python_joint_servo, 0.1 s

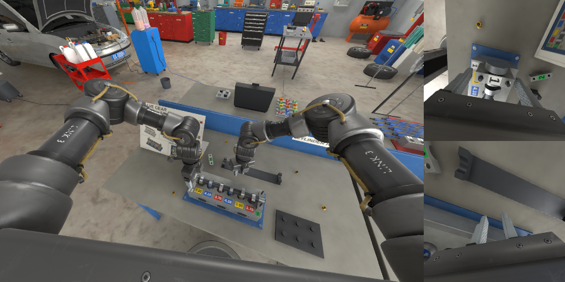R joints 88 5 -128 86 -52 1 -30, 508 -94 69, 0 0 -100, 38 -93 0, 30. L joints 89 16 -116 110 -65 -9 79, 435 124 124, 0 -1 -100, 97 -23 0, 92. Torso joints 909. Base. Camera 128 8 736, 66 7 -75, 11 -99 0
right.servo_j([1.540, 0.088, -2.231, 1.500, -0.912, 0.014, -0.532])
right.gripper.move(0.030)
left.servo_j([1.557, 0.278, -2.024, 1.919, -1.136, -0.163, 1.376])
left.gripper.move(0.092)
torso.move(0.909)
base.move(0.000, 0.000, 0.000)

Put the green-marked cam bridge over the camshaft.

left.servo_j([1.577, 0.282, -2.012, 1.938, -1.149, -0.146, 1.391])
